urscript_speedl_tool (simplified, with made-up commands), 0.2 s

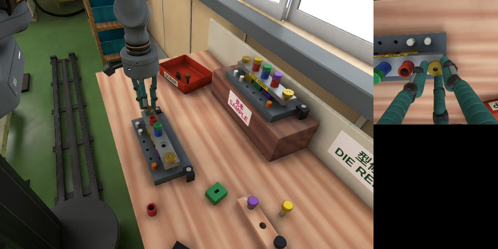R -124 495 577, 0 100 0, -89 0 46, 27. Base. Camera 580, 1 70 71, 100 -1 0

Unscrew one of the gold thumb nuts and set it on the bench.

speedl(in_tool([0.002, 0.001, -0.001, -0.01, 0.00, -2.09]), a=5)
rq_move(212)
set_base([0.000, 0.000, 0.00])
